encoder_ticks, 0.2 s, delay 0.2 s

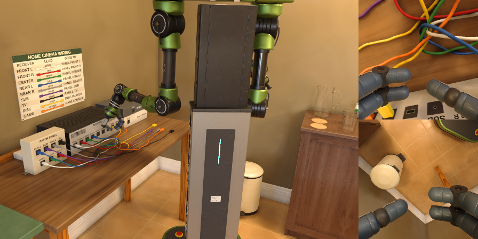R joints 16 -14 137 -22 -90 -137, 384 -332 241, 12 9 -99, -46 89 2, 23, tips 0 -20 129, 12 20 131, -12 19 130. L joints 46 -7 103 -34 -84 -99, 308 521 77, 13 0 -99, -57 82 -8, 17, tips 0 18 129, 12 -17 131, -12 -17 131. Torso joints 737. Base. Camera -1344 263 726, 94 -7 -33, -6 -100 3
2227,1889,3612,1797,1024,492,23,0,-20,129,12,20,131,-12,19,130,2566,1973,3221,1661,1090,926,17,0,18,129,12,-17,131,-12,-17,131,737,0,0,2048

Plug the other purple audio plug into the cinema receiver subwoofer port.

2227,1889,3612,1797,1024,491,22,0,-20,129,12,20,131,-12,19,130,2368,1934,3243,1707,1197,797,17,0,18,129,12,-17,130,-12,-17,131,737,0,0,2048
